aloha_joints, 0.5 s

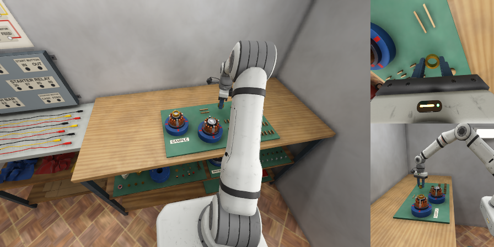R joints 18 42 85 0 53 -85, 644 -189 80, 0 0 -100, 92 -39 0, 35. Torso joints 451. Base. Camera 2 136 680, 66 -11 -74, -17 -99 0
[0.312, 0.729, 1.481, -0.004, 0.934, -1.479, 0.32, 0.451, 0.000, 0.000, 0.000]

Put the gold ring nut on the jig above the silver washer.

[0.260, 0.473, 1.772, -0.007, 0.899, -2.188, 0.00, 0.451, 0.000, 0.000, 0.000]
